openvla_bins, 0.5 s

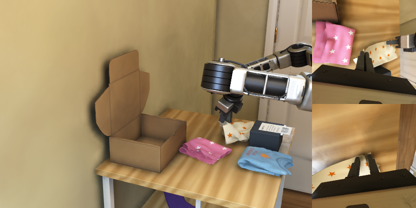R 319 82 1653, 0 94 34, 40 -31 86, 24. L 256 55 1431, -13 67 73, 67 -49 56, 2. Base. Camera 652, 0 -94 -34

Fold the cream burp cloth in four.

127 129 125 127 128 128 36 128 128 128 128 128 128 4 128 128 128
